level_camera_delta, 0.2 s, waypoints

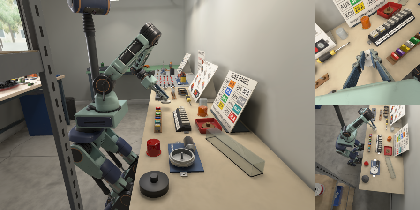R 41 354 1213, 69 64 -33, -44 1 -90, 20. Camera 1239, -1 32 95, 100 3 0

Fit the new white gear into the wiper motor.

R527481470499508500480
